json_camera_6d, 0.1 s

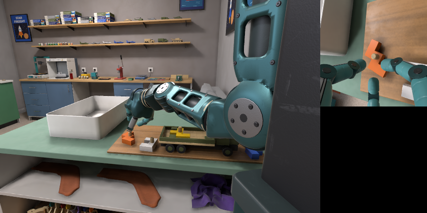R -97 61 680, -34 59 73, 62 73 -30, 28, tips 0 -23 152, 19 11 153, -20 11 153. Base. Camera 329, -1 -97 -26
{"arm": {"position": [-0.097, 0.061, 0.680], "rotation": [0.708, -0.349, 0.613, 0.618, 0.726, -0.300], "gripper": 0.028, "thumb": [0.000, -0.023, 0.152], "index": [0.019, 0.011, 0.153], "middle": [-0.020, 0.011, 0.153]}, "base": [0.000, 0.000, 0.000]}

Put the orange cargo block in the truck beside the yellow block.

{"arm": {"position": [-0.099, 0.059, 0.682], "rotation": [0.705, -0.341, 0.622, 0.632, 0.700, -0.331], "gripper": 0.028, "thumb": [0.000, -0.023, 0.152], "index": [0.019, 0.011, 0.153], "middle": [-0.019, 0.012, 0.153]}, "base": [0.000, 0.000, 0.000]}
